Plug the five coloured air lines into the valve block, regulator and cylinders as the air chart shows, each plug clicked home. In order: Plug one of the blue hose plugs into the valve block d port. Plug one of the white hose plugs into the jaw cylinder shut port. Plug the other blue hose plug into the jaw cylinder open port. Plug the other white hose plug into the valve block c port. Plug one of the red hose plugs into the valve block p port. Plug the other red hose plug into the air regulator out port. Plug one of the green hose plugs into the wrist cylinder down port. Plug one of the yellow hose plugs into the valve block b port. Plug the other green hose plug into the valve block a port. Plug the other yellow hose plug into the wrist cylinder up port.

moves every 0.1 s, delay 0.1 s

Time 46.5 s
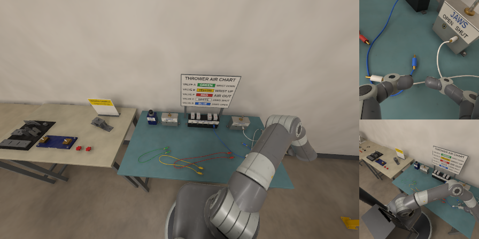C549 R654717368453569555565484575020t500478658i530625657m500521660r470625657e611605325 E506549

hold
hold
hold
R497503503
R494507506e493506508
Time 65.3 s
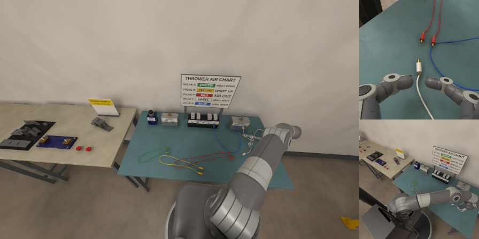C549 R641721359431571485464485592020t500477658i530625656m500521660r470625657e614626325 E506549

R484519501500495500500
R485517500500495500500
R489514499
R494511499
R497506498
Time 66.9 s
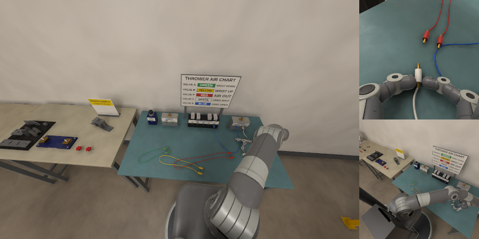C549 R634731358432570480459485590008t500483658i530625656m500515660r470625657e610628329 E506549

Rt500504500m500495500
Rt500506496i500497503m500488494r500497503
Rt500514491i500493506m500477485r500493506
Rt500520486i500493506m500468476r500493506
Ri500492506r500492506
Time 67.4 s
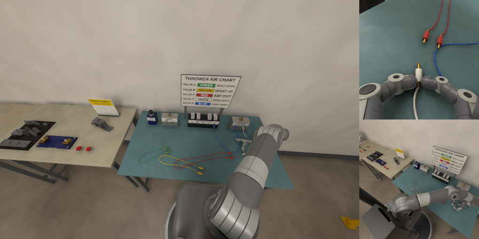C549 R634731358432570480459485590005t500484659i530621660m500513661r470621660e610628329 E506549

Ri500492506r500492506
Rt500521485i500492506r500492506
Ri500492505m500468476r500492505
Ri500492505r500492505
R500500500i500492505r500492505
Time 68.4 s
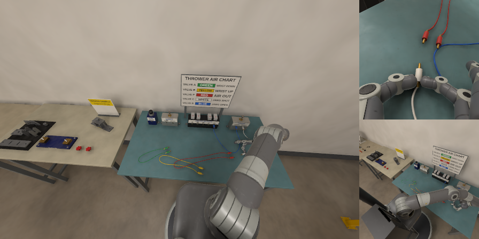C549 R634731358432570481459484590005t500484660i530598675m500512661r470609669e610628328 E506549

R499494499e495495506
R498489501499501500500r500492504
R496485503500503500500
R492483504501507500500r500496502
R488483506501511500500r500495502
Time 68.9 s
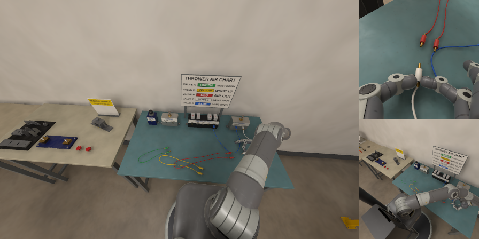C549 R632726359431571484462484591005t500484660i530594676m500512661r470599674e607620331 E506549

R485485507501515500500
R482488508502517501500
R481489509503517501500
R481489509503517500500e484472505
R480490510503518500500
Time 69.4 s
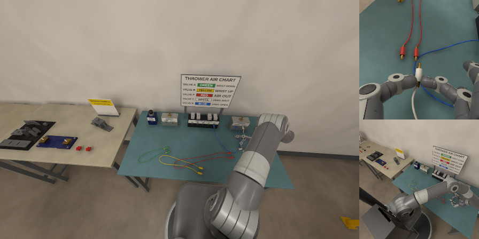C549 R623718364429570508491480598005t500484660i530594676m500512661r470595676e601603333 E506549

R480493511503518500500
R480495511503518499500
R480497511502517499500
R479498512502517499500
R479499513503518498500e476484507
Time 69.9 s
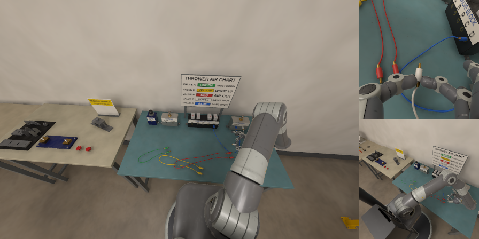C549 R612715371438570535524475594005t500484660i530594676m500512661r470595676e591591335 E506549

R480499513503518498500
R480500513503517498500
R479500514503517498500
R479500514502518498500
R479500513502518498500
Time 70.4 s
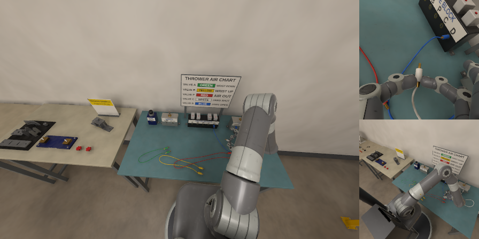C549 R601715379456569557554469579005t500484660i530594676m500512661r470595676e577583338 E506549

R479500513503518498500
R479500514503518498500e465494507
R478499514502518498500e461493506
R478499515502518497500
R478500514502518497500
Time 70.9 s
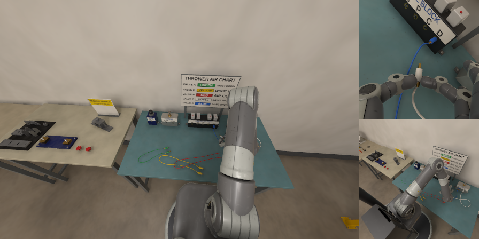C549 R590715387481568571576464554005t500484660i530594676m500512661r470595676e558579341 E506549

R479501514502518497500
R478501514502518497500
R477501514502518497500
R479501513501517497500
R485502509500512497500
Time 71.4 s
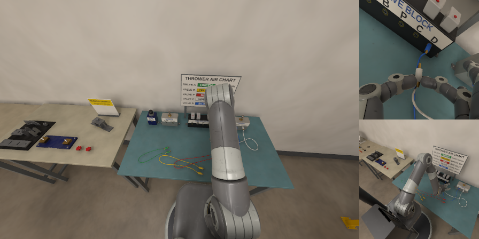C549 R579716394510566575588459525005t500484660i530594676m500512661r470595676e534578341 E506549

R491501506501507498500
R494502504500505499500e477505498
R494502503500505499500e459513497
R493500504500505499500e443521493
R493502503500505499500e434531489
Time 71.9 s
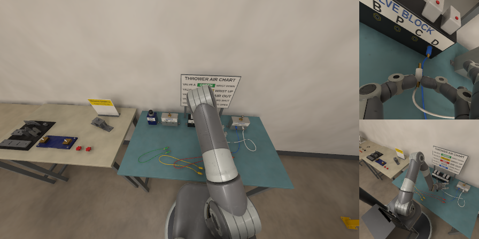C549 R574717396521566572590457513005t500484660i530594676m500512661r470595676e514584338 E506549

R494502503500505498500e429540483
R493500507501506498500e426548475
R490499510501507498500e427556466
R489501512501508498500e439553464
R490502513501509497500e458543469
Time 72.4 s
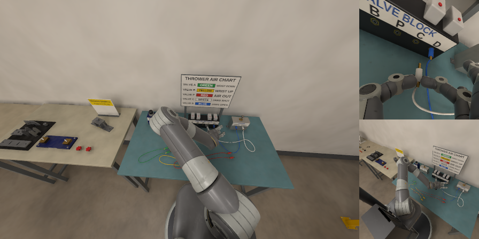C549 R571718399530565570590456503005t500484660i530594676m500512661r470595676e479608325 E506549

R492504513501508498500e475530479
R494505513501505498500e486520488
R498506510e495516496
R500504507e497513498
hold
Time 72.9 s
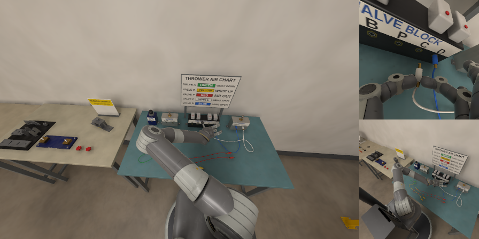C549 R568720405538564567588453494005t500484660i530594676m500512661r470595676e471619319 E506549

hold
hold
Ri500511495r500512494
Ri500518490r500518490
Ri500518490r500518489
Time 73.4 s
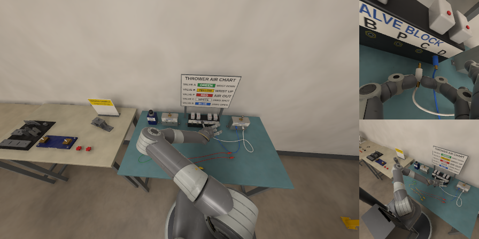C549 R568720406538563567588453494005t500484660i530603672m500512661r470604671e471620319 E506549

Ri500517488r500517488
Ri500514490r500514489
Ri500511491r500510492
Ri500507494r500507494
hold
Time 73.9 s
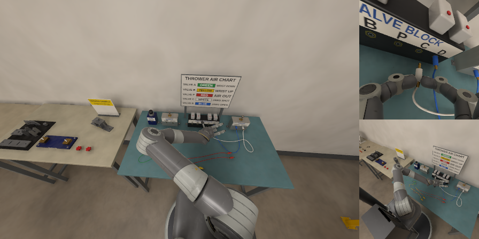C549 R568720406538563567588453494005t500484660i530624657m500512661r470624657e471620319 E506549

hold
R500500503
R500500507499499500500e503503503
R500500512499498500500e501507502
R500500514499498500500e501509502
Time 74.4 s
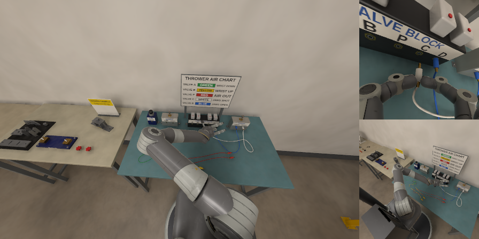C549 R568720409537564567588453495005t500484660i530625656m500512661r470626655e472621320 E506549

R501500514e502507505
R501500512e503507505
R500499510e502506502
R500499509501501500500e501507501
R501499509501502500500e500507500
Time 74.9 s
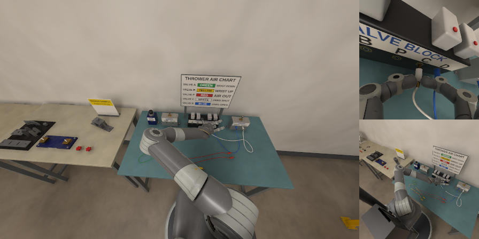C549 R568721415537564567588453496005t500484660i530625656m500512661r470626655e473625321 E506549

R502498510502502500500e499506499
R502498511e500506502
R502498513501501500500e503506503
R502498514e503506503
R502499513e503505503
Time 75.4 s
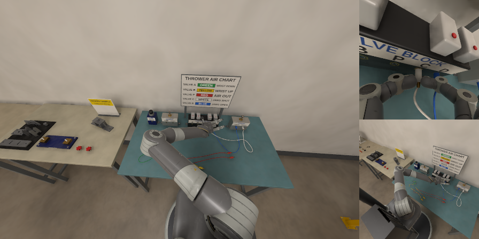C549 R569720418539564566588453494005t500484660i530625656m500513661r470626655e473628321 E506549

Re502504502
hold
hold
hold
hold
R501499504
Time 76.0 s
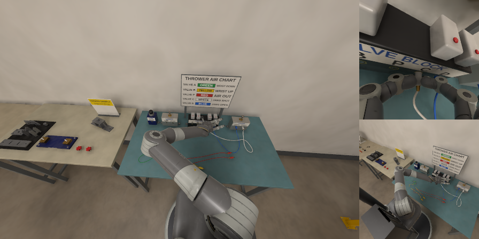C549 R568720420539564567588453493005t500484660i530625656m500513661r470626655e473628321 E506549

R501499502e498509497
R501499501e496510495
R500500499e497508496
R500500498e497505496
Re499504498
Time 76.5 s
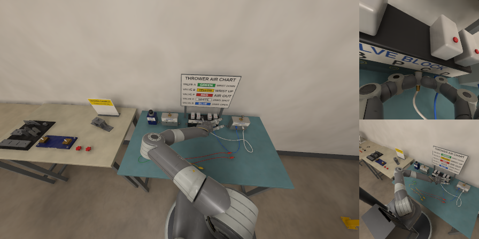C549 R568720419539563567588453493005t500484660i530625656m500512661r470626655e471632319 E506549

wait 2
Rt500512493m500482490
R500500499t500499500m500499500
Rt500498500m500501500
Rt500497500m500503500
Rt500496500m500505500
Rt500493499m500508499
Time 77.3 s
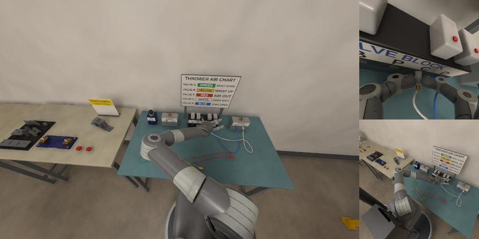C549 R568720419539563567588453493008t500482660i530625656m500514661r470626655e471632319 E506549

Ri500500501r500499501
Rt500497498
Ri500499501
R500499500
R499497498
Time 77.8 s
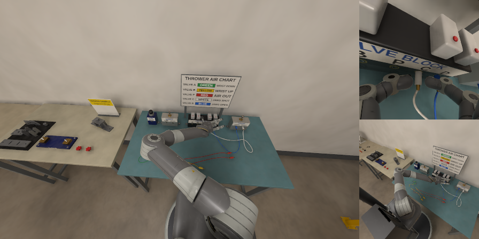C549 R568720419539563567588453493021t500477658i530625657m500521660r470625656e471632319 E506549

R498495495
R496492491
R495489486500501501500
R497486480500505501500
R499484474500508502500
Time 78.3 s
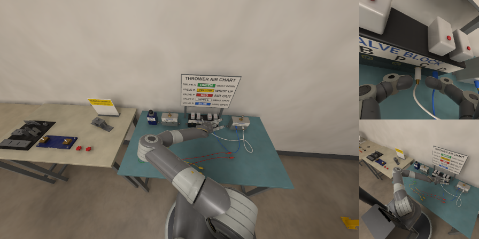C549 R566716414539563566588454491021t500477658i530625657m500521660r470625656e467627314 E506549

R502483469500512503500e492471487
R506482467501515504500
R508483466501517504500
R509487467501518504500e501461493
R510491471501518504500e506465498
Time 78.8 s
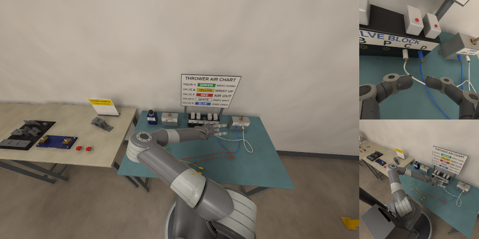C549 R569706396551565556586461468021t500477658i530625657m500521660r470625656e465608308 E506549

R510494475501519504500e511465503
R511497478502519503500e515467507
R511499479502518503500
R511500479502519504500
R511500480502519503500
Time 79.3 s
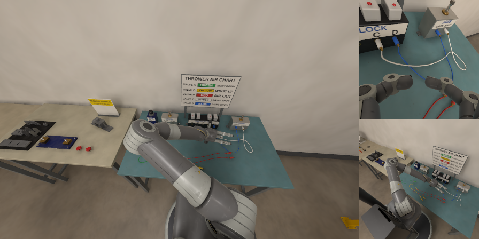C549 R575705382563568539572469438021t500477658i530625657m500521660r470625656e473592311 E506549

R511501480502518503500e527472514
R511502479503518504500e529473514
R511505479503518503500e528479515
R511510478503518503500e525487516
R510516477503518503500e522495518
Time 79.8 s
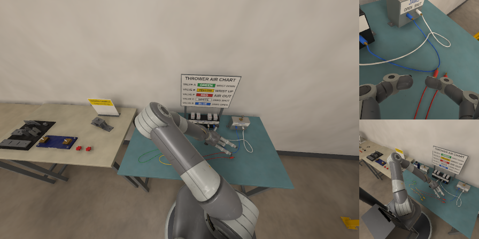C549 R581706370569570520548477415021t500477658i530625657m500521660r470625656e485581319 E506549

R511520475503518502500e521501520
R510520477503516502500e519504518
R508518481503513502500e517505516
R505513486502510501500e514503512
R503508491501506501500e511501508
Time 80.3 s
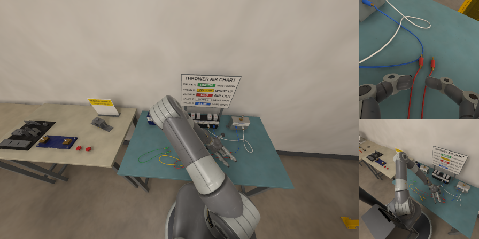C549 R586716357570572504522484404021t500477658i530625657m500521660r470625656e494583327 E506549

R502504496500503501500e507499504
Re503499502
hold
hold
R504502501
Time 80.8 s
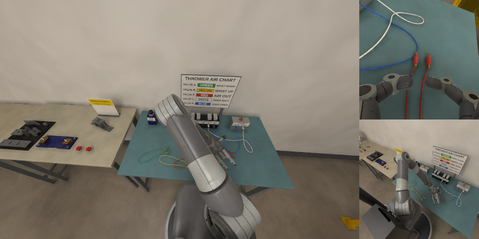C549 R587718356569572501518485403021t500477658i530625657m500521660r470625656e496583328 E506549

R508505501
R515508502
R521511503500499500500
R522513504
R522513504500499499500
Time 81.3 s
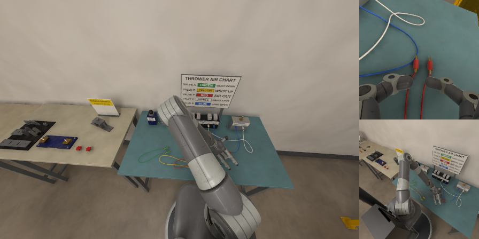C549 R594722357569572501518485403021t500477658i530625657m500521660r470625656e498591334 E506549

R517513503
R511512501500499500500
R506511501
R503511500
R501509500
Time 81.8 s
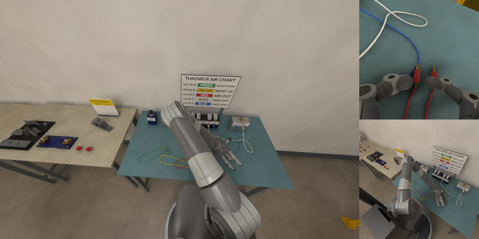C549 R601729358570572502519484403021t500477658i530625657m500521660r470625656e498600338 E506549

R500505501
hold
hold
Rt500501500
hold
Rt500505500m500495500
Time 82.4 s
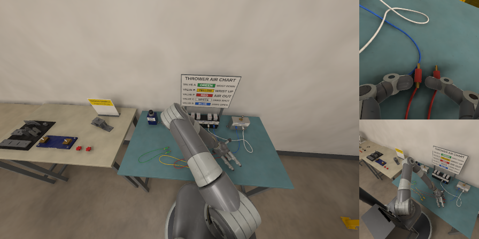C549 R601731358570572502519485403020t500477658i530625657m500521660r470625656e498602338 E506549

hold
R500500499m500495500
Rt500504500m500495500
Rm500495500
Rt500504500m500495500
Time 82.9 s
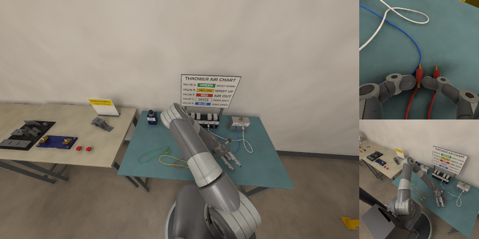C549 R601731358569572502519485403008t500482658i530625657m500514660r470625656e498602338 E506549

Rt500504500m500494500
Rt500503498i500499501m500494497r500499501
Rt500510494i500494505m500483489r500495504
R500501500t500516488i500493506m500473479r500493506
Rt500519486i500492506m500470476r500492506
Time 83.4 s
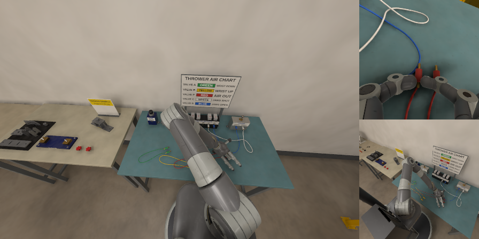C549 R601731358570572502519484403006t500483659i530620660m500512661r470621660e498602338 E506549

Rt500520487i500492506m500468476r500492506
Ri500492506r500492506
Ri500492505r500492505
Rt500520486i500492505r500492505
Ri500492505r500492505
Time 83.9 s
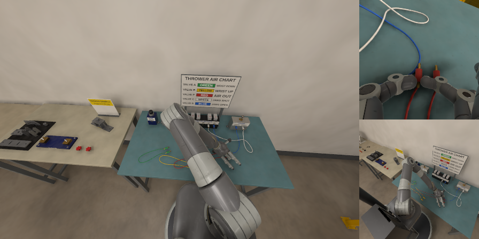C549 R601731358570572502519484403005t500484659i530608669m500512662r470611667e498602338 E506549

Ri500492505r500492505
Ri500492505r500492505
Ri500492504r500492505
R500500501
R500498501i500496502r500492505
